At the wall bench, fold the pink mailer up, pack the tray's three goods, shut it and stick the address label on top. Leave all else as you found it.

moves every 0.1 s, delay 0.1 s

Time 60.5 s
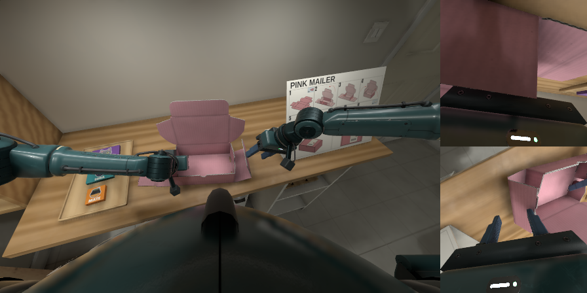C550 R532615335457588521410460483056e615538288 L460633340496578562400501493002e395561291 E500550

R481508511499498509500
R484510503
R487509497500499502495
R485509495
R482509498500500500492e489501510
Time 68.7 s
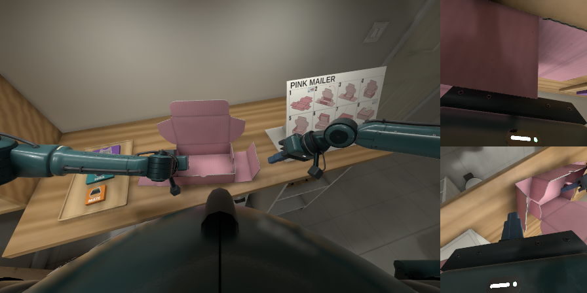C550 R545615328446582519416449482000e627541272 L461632340496578562400500493002e395561291 E500550

hold
R492514503500500496500 L500515499499501497500
R485527506500500493500 L500515499499501493500
R481534507500500492500 L500515499500501490500
R482532507500500492500 L500514499500501490500
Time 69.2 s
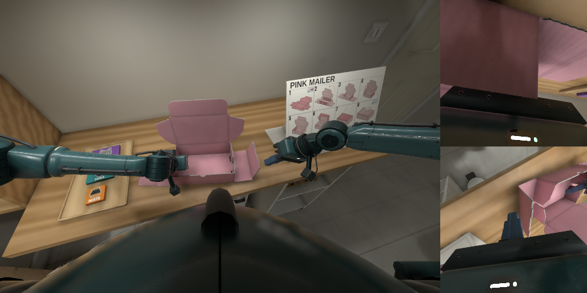C550 R542620329450584520414453482000e624543277 L460632340499578562400504493002e393561290 E500550

R478521504500500497500
R476509501500499501500 L501515499499501497500
R481497501500499502500e492500509
R489491501e496495505
R494491501499500503500e501495500 L501515499499501501500
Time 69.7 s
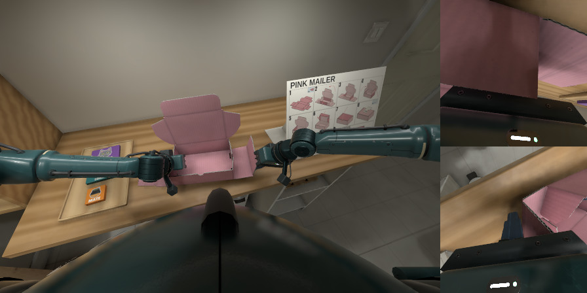C550 R532629330454586520412457481000e615547287 L460632340506578563401513493002e391561287 E500550

R495494501499499505500 L501515499499501503500
R494497501499499507500 L501515499499501504500
R493497501500499508500 L500515499499501505500
R492497501500499508500 L500515499499501505500
R490497501499499508500 L500515499499501506500
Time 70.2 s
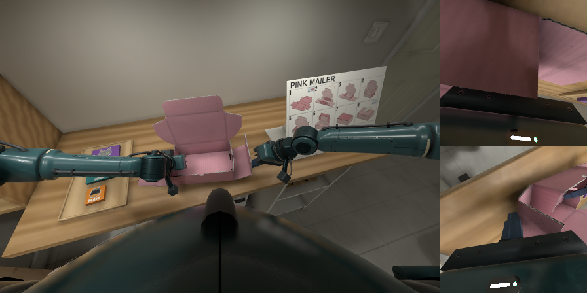C550 R529625330446582518416449481000e616546286 L460632340503578562401509494002e392561288 E500550

R489498501499499509500 L500515499499501507500
R491500501500499509500 L500515499499501506500e511504508
R492496501 L500515499499501504500
R491491501
R489489501
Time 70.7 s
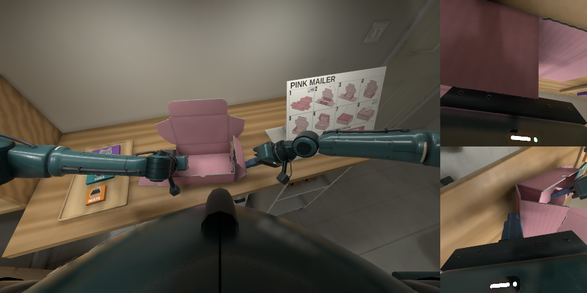C550 R525624330435574517424438480000e617550285 L460632340498578562400502494002e394560291 E500550

R490492501
R491494501
R493496501
R496498501
hold
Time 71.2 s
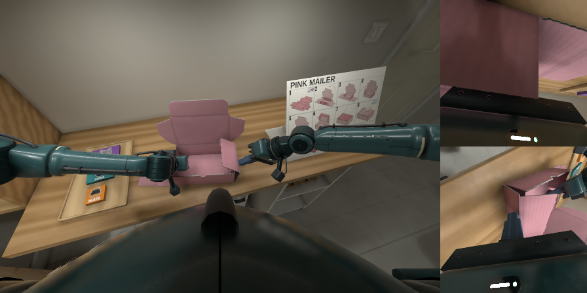C550 R520620330435574518424439480000e615548287 L460632340497578562400501494002e395560291 E500550

hold
hold
R496500502499499501514
R492500503499499500528e494497507
R490500506501500498500
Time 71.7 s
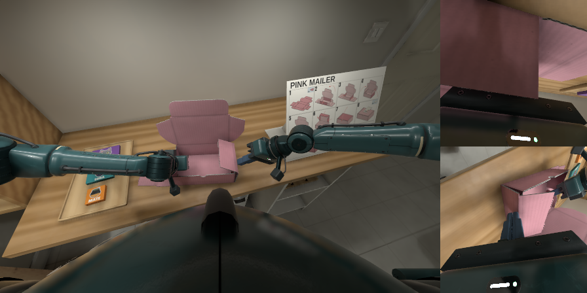C550 R519619330435574517424438479005e615548288 L460632340497578562400501494002e395560291 E500550

R491500508502501496533
R491500509503502494500
R490501510504503492527
R489501511506503491500
R490502511507503492511
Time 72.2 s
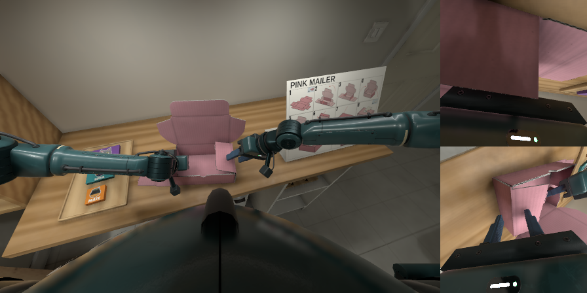C550 R514619334443579523418447478050e609545294 L460632340496578562400500493002e395560292 E500550

R493502509505503493500
R496503505502502494494
R494502503503502495500
R489500503505502496486
R488501503507503495500
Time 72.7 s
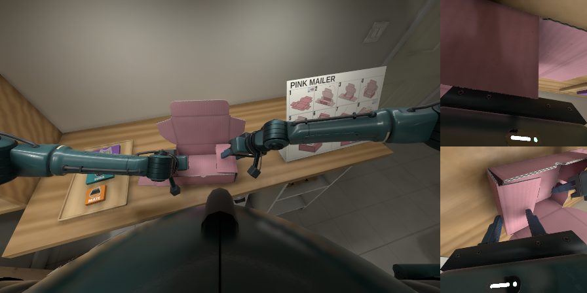C550 R511619336454583532412459478046e603546298 L460632340496578562400500493002e395560292 E500550

R488503503508503493491e483505510
R489507504508504491500
R488509504508505489495
R491514506507506489500
R493519509507506489504
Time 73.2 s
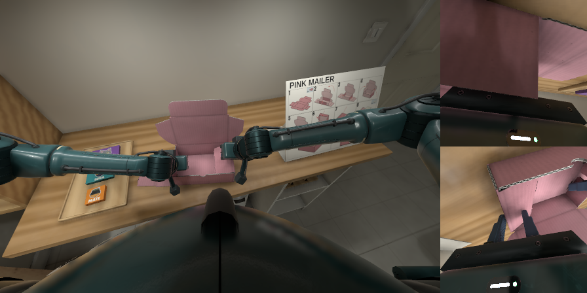C550 R510621339475584548403481484035e594548303 L459633340495578562400500492002e394560292 E500550

R495525511507506490500
R498526512507506491500
R500523511505505494500e480513504 L501515499499502500500
R501519510503503496490
R503511507501502498490
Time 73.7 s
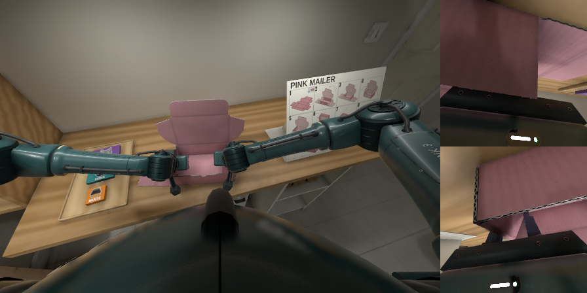C550 R510630343496580560400499494039e581555308 L460633340495578562400500492002e395560292 E500550

R504505504500500500490
R503502502499500501490
R504502502499500500490
R504503502499500499490
R504503502499500498490
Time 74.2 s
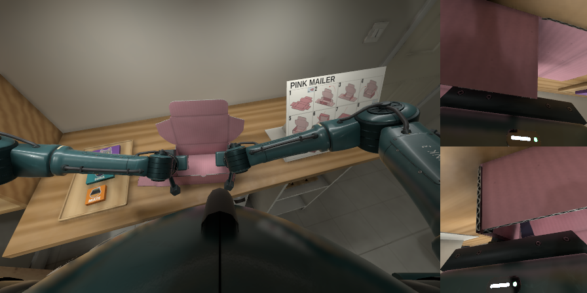C550 R512631344496579561400499495022e582556307 L460633340495578562400500492002e395560292 E500550

R503503502499500498490
R501503502499500499491
R500503502499500499493
R498503502499500499495
R497503502499500499495
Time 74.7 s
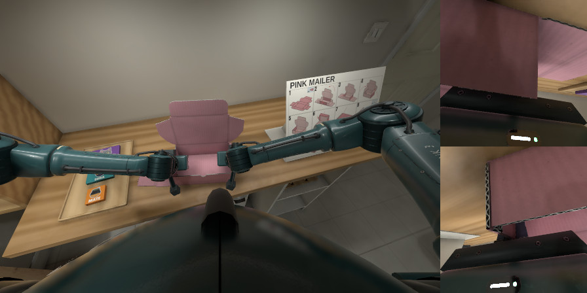C550 R513631344497580560400500495009e583555307 L460633340495578562400500492002e395560292 E500550

R497504502500500500497
R497506505504499501500
R498510507508499502500
R498515507507499501508
R498520506
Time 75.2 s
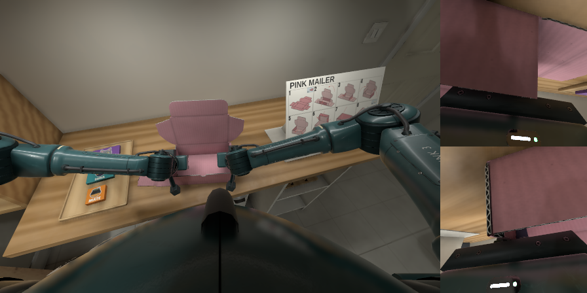C550 R513631345497576565400501494010e582556307 L460633341495578562400500492002e395561292 E500550

R498521505
Re496509499
R498520505502499501500
hold
hold
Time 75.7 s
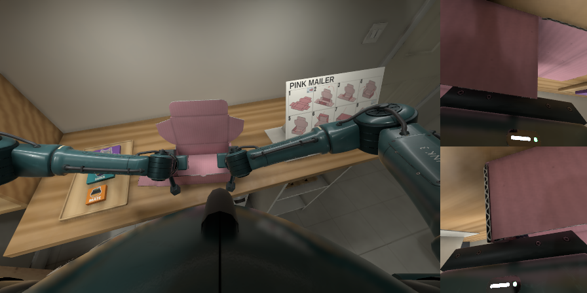C550 R513631345497576565400501494010e582557308 L460633341495578562400500492002e395561293 E500550

R498516505502499501490 L502510499499502500516
R498513505 L501503498
R498512505 L500485492495503499500
R499512505 L497465487493502497486
L489454485491503495500e474468483
L479462484489504493500e467465472
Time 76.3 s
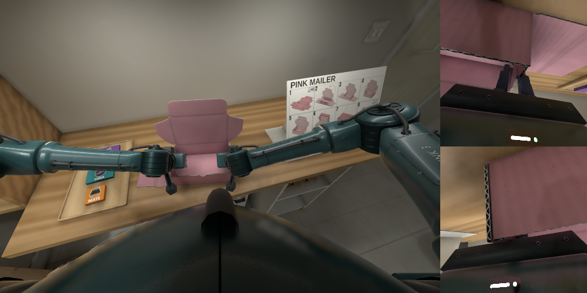C550 R513631345496576565400500493009e582556307 L460625336498582557400501494018e392556290 E500550

L465478484488504492500
L455493482488504492500
R501512503502501504500 L450502482489505493500
R501512503502501508500 L449506483489504494500
R501511503502501510500 L449509483489504494500
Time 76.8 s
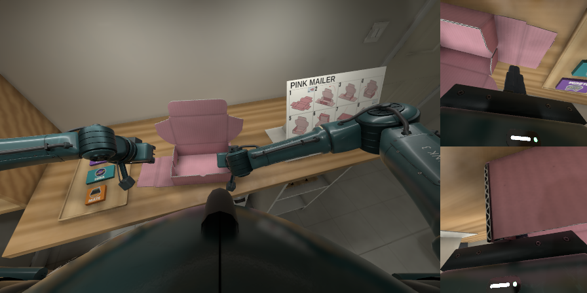C550 R513631345494576565400499493009e583556306 L441615327513591540401514500000e373544267 E500550

R501511503502501510500 L453515484489504494500
L469531490
L487544497497501499500
L498534500
L501514501
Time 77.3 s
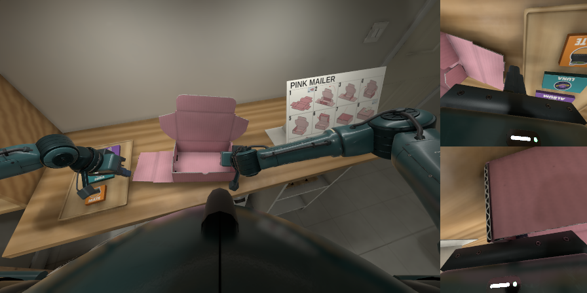C550 R513631345486575564401487493009e588557304 L423626320522594527403522502000e369543253 E500550

L507502501
L513500502
L514495503
L511489503
R500512503503501499500 L510485502500500499500
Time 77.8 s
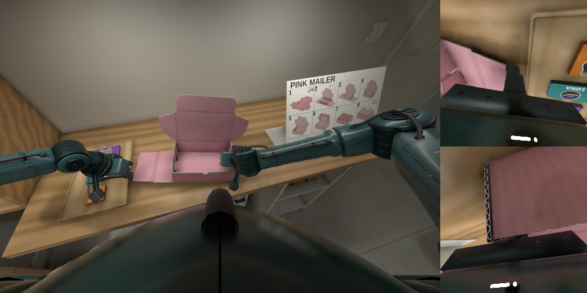C550 R513631345486575564401487493009e588557304 L426629320522594526402522502000e369544256 E500550

R499512503503501498500 L513485502500501497500
R499512503503501497500 L515486502499501496500
R500512503503501497500 L516488503500501496514
R500512503503501497500e490505502 L515490505500500495500e501496505
R500512503503501497500 L512492507500500495500
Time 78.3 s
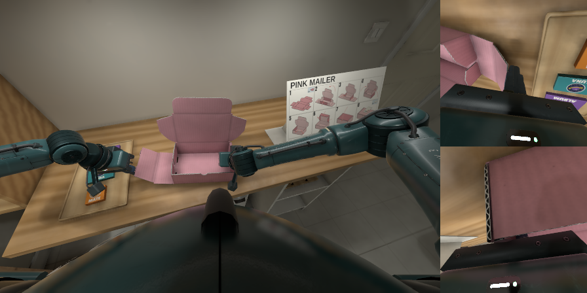C550 R513631345491576565400494493009e586557305 L432621321525593526403525503000e369543256 E500550

L508496506
L503500504
R501512503
hold
hold
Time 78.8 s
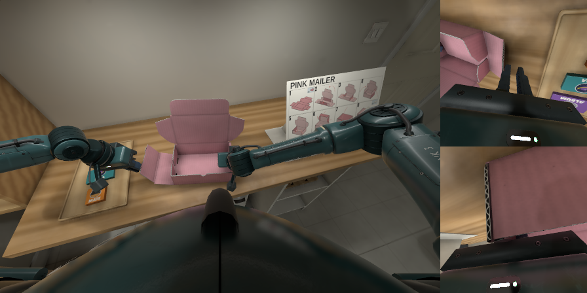C550 R513631345493576565400497493009e584556306 L435618322529592527405530503014e370543257 E500550

hold
R501512503502501504500 L507507503500501498486
R501511503502501507500 L513513505500503496500
L514522504500504491500
R500511503502500504500 L513527503500504487500
L513524502500504486500
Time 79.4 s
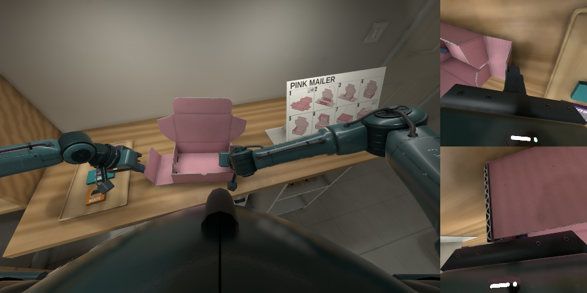C550 R513631345491576565400493494009e586557305 L439624323538589526408538506000e371544260 E500550

L512514503500503489500
L511502503
L509494502500501498500
R500512503503500499500 L508492501500501497500
R500512503503500497500 L509494501500501495500
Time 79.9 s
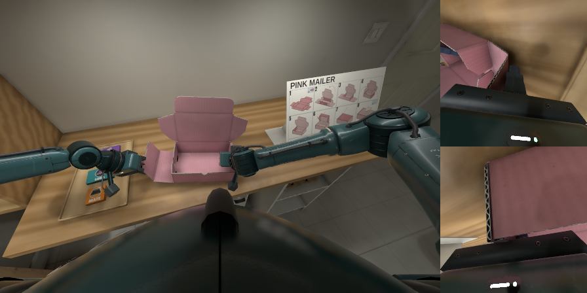C550 R513631345489576565401491494009e587557305 L444627324550583524414550509000e372547262 E500550

R499512503503500496500 L511497501500501493500
R500512503503500496500 L512498501500501492500
R500512503503500496500 L512498501500502492500
R500512503503500497500 L510497502500502493500
R500512503503500498500 L510495502500501496500
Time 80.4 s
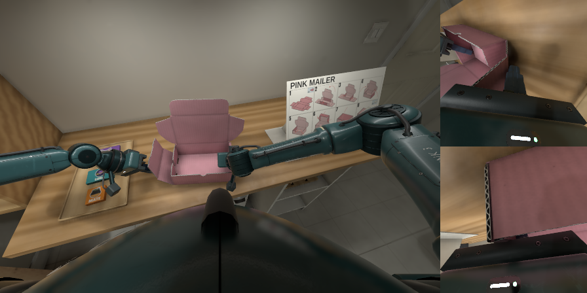C550 R513631345495576565400499493009e583557306 L449625324561576524421560511000e372548261 E500550

L510492502
L510491502
L509492502
L508494502
L507496502e501495505
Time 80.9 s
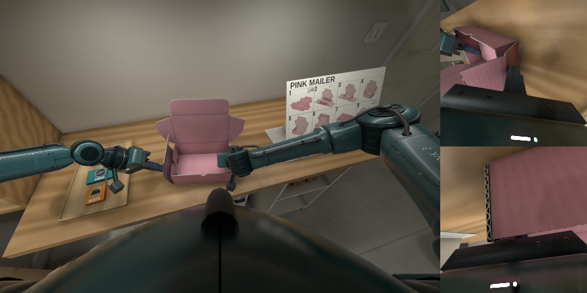C550 R513631345494576565400499493009e583557306 L454621324563574524422562512000e372548263 E500550

Le501496504
hold
hold
hold
L502498506500499501514
L504495511500499503528
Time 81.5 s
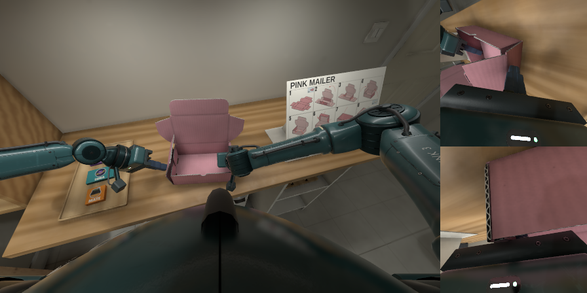C550 R513631345495576565400499493009e583557306 L455620324563574524422562512000e372547264 E500550

L506495513500499504500
L506498513501498505533
L506501511503498506500
L510501513505498506528
L513503514505498507500
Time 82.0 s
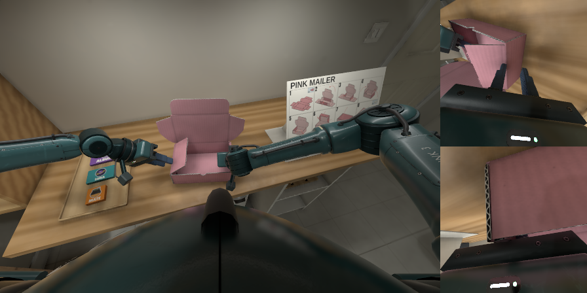C550 R513631346496576565400499494009e583557307 L457618329556579527417555511036e375546269 E500550

R500512501 L511505513505497507511
L509505510504497506500
L506505506502498505494
L507504505503498505500
L509503505505498506492
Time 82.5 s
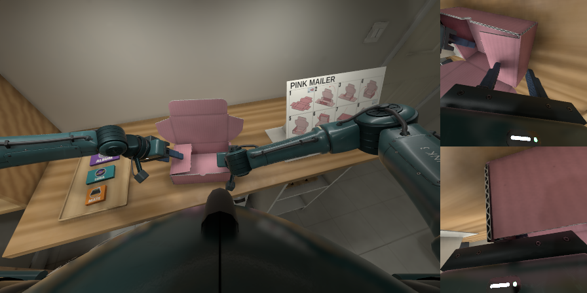C550 R513631345497576565400500494009e582557307 L462619334546582535411545512050e379547276 E500550

L511503504506497507500e509505513
L509504505506496508491
L508507506507495510500
L509510506507494512495
L506515507506493513500
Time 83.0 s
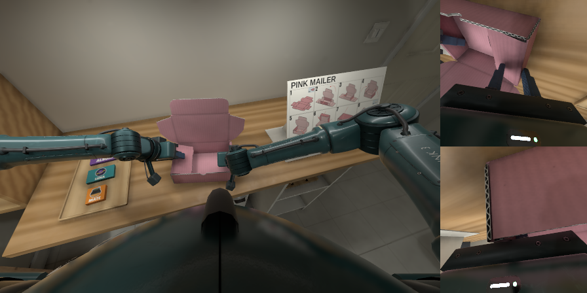C550 R514631346498576565400501496009e583557307 L464620336529584546405529508036e383549282 E500550

L504520509505493512504
L501525512505494511500
L498526513506494510500
L497522510505495508500e517513511
L497518508503496505461e513508508
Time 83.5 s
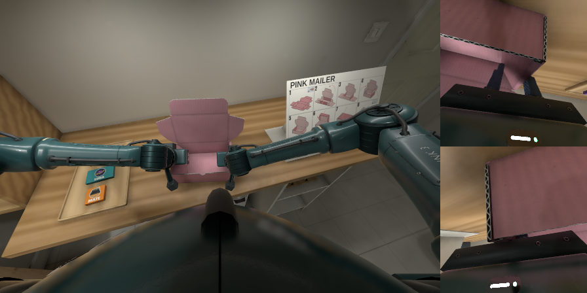C550 R513631346497576565400501495009e582557307 L463627340502581558400505497039e393557291 E500550

L496511506
L494504503
L496501501499500500500
L497502501
L499503501
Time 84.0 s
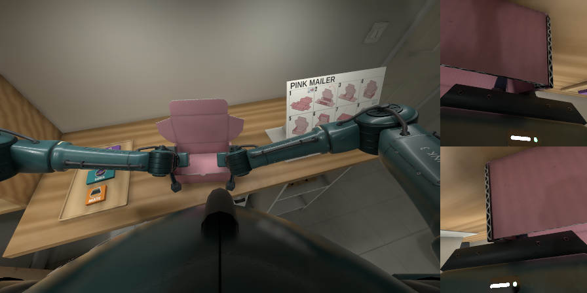C550 R513631346497576565400501495009e582557307 L461631341496580560400501492019e396559292 E500550

L502503501
L501503501
hold
hold
L501506503505501501508
L501510504509502501500
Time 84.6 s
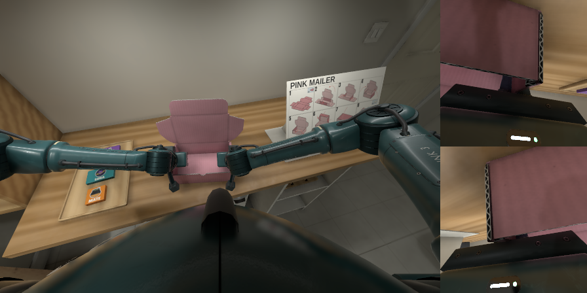C550 R513631346497576565400500495009e582557307 L460631341496580560400500493008e395559292 E500550

L501515503508501500508
L500521501503501500500
L500522501
hold
hold
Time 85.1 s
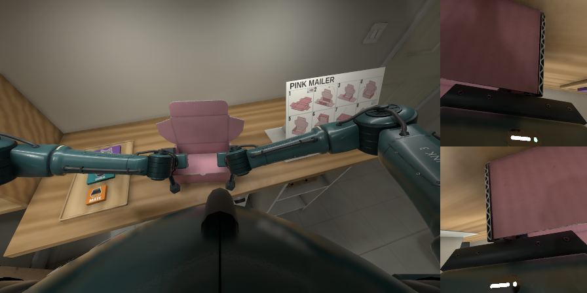C550 R513631346497576565400500495009e582557307 L459631343496576565400500493010e395561292 E500550

R499508501 L500512501503501500490
R498504500 L499505501
R491503498 L493503499
R483503495e486504503 L485503496e489497491
R478503492 L479504494
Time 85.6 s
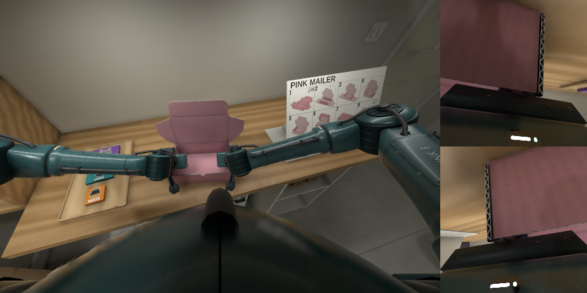C550 R512631345497576565400501494009e582557306 L459631341496576565400501493009e393560290 E500550

R479504492501499501517 L480504493502502501517
R485504494 L487504496
R494500497501499500500 L494499497501501501500
R499483495498499500500 L497478493497500500500
R502464491494500499500e509475503 L496454487492498499540e487472494
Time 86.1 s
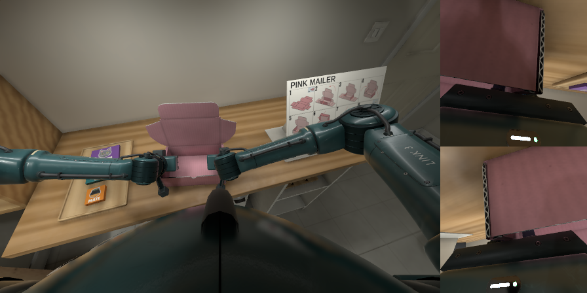C550 R505630342496575566400500494026e576558308 L452630339496575566400500494026e388557285 E500550

R511457489492499501500e521468501 L490453480488491494540e484469488
R521464490491497503500 L482469475485482489540
R534476493490496506500 L475483474484475486540
R543484494489495508500 L472489476485472485537
R549489494489494509500e562484464 L469493482486471486500
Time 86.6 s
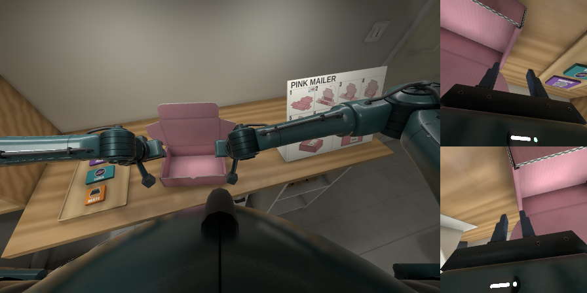C550 R513612337490584554401494490026e590545305 L445612328495588547405510471061e380546277 E500550

R545490495491495509500 L465496490488470488500
R529494498494497506500 L460499502490468490500
L457502511492467492500
L454504518493466493500
R499501500 L453505520493467494500
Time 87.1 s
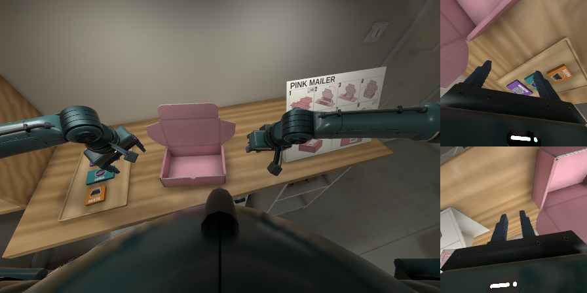C550 R530609335476588542403481485026e612540291 L426610326494597525439517422089e373543265 E500550

L453504521494467494500
L454503521494466494500
L454503521494466495500e503499508
L454504521494467495500e505499512
L454503522494467495500e507500515
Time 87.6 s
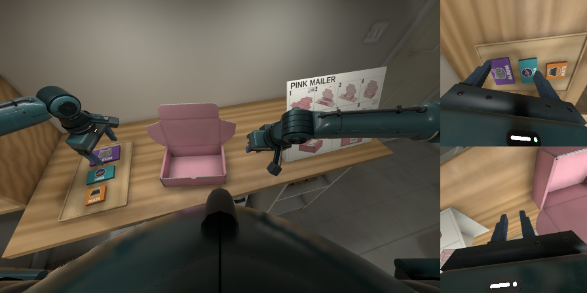C550 R530608335476588542403481485026e612540291 L402612337495599509497509400089e373543266 E500550

L458503520494468495500
L474502513497480497500
L490501505499493499500
hold
L500500500
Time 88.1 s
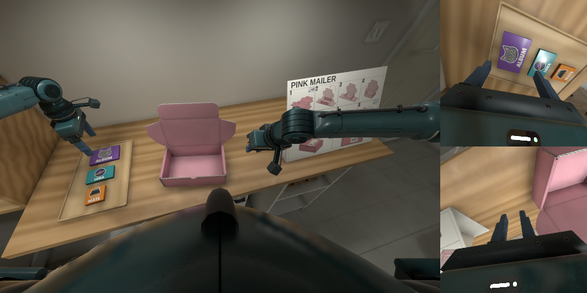C550 R530608335476588542403481485026e612540291 L386613345501600500539499408089e376543272 E500550

hold
hold
L500500499
R501500499 L500499499
hold
hold
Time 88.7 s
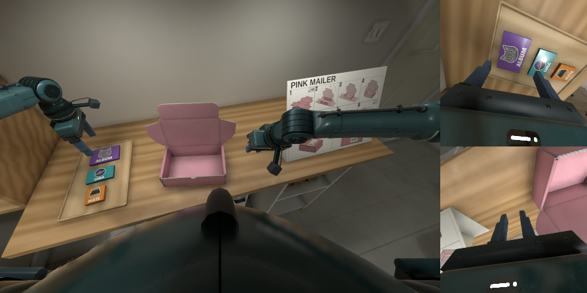C550 R530608335476588541403481485026e612540291 L386613345500600500539500408089e376543272 E500550

hold
L502516503500502500500
L504532506500504500500
R500501500 L504537505500504500500
L502532504500503500500
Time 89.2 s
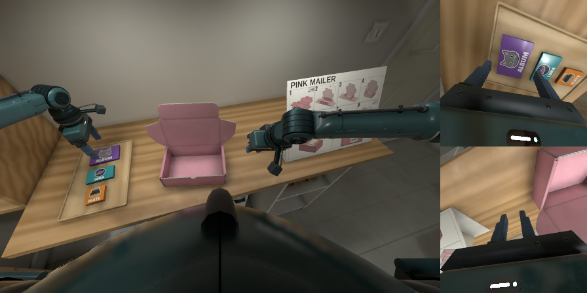C550 R531608335476588542403481485026e612540290 L387621346500600500535500406089e377546274 E500550

L500527501
L500524500
L500515500
hold
hold
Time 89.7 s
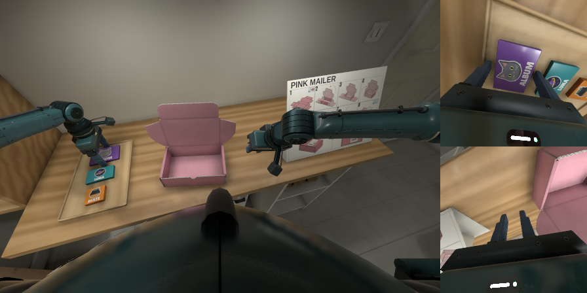C550 R531608335476588541403481485026e613540290 L387632347500600500534500406089e380551277 E500550

L500500500500500500497
hold
L500500500500500500497
hold
L500500500500500501497
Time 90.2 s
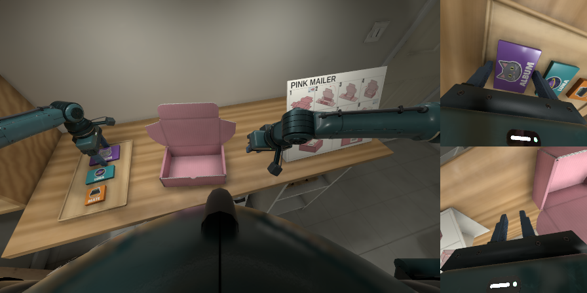C550 R531608335476588542403481485026e612540290 L387632347500600500534500406084e380551277 E500550

hold
L500500500500500500497
hold
L499500500500500500497
L500500500
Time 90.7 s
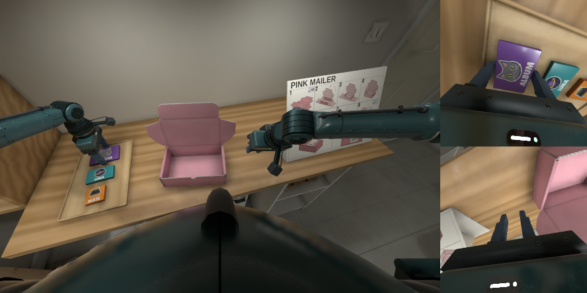C550 R531608335476588542403481485026e612540290 L387632347500600500534500406075e380551277 E500550

L500500500500500500497
hold
L500498500
L500487500500500500497
L500475500e495487495
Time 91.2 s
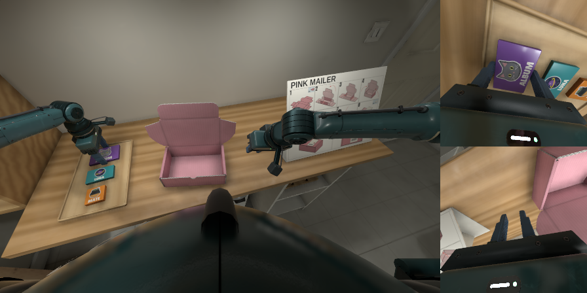C550 R531608335476588542403481485026e612540290 L387632347500600500534500406073e380551277 E500550

L500468500
L500470500
L500481500
L500493500
hold
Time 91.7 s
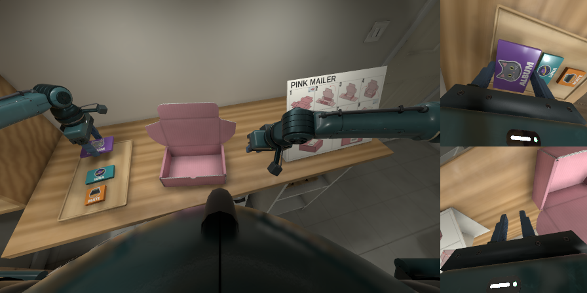C550 R531608335476588542403481485026e612540290 L387619347500600500534500406073e378546275 E500550

hold
L514494476500507500500
L529488452500515500500
L538484441500520500500
L541485446500523500500
L544488461500528500500
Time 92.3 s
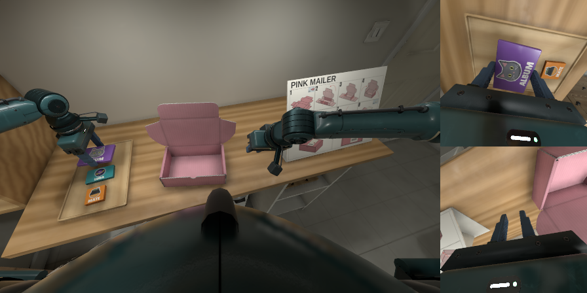C550 R531608335476588542403481485026e613540291 L397615331499600500517500401073e372543263 E500550

L546491476499533500500
L547494487499536500500e505498515
L547496494499536500500
L546497497499536499500
L546497498499536499500
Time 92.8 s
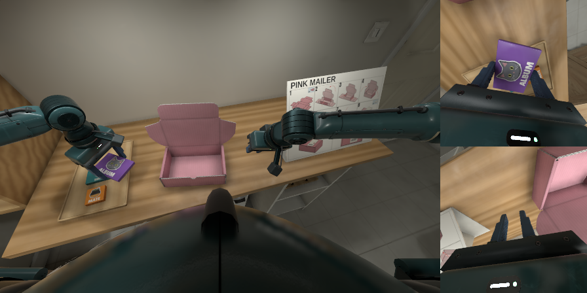C550 R531609335476588542403481485026e612540290 L420611319499600501460500409073e372542263 E500550

L548498502500536500500
L552499506500535500500e524503541
L557502514500535500500e534502549
L562504522500535500500e542505552
L564506527500534500500e550507551
